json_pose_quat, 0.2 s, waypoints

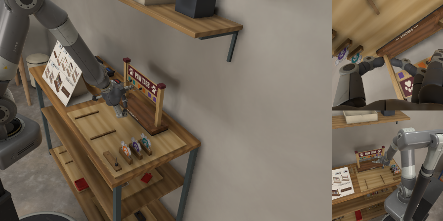R 540 -217 168, 49 -23 -84, 80 49 34, 15, tips 0 -20 158, 30 122 159, 0 18 160, -30 125 157. Base. Camera -377 -841 937, 75 33 -57, 47 -88 10
{"arm": {"position": [0.540, -0.217, 0.168], "rotation": [0.283, 0.501, 0.817, 0.032], "gripper": 0.015, "thumb": [0.000, -0.020, 0.158], "index": [0.030, 0.122, 0.159], "middle": [0.000, 0.018, 0.160], "ring": [-0.030, 0.125, 0.157]}, "base": [0.000, 0.000, 0.000]}

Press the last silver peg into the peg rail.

{"arm": {"position": [0.506, -0.233, 0.159], "rotation": [0.187, 0.447, 0.875, 0.009], "index": [0.030, 0.125, 0.156], "ring": [-0.030, 0.124, 0.157]}}
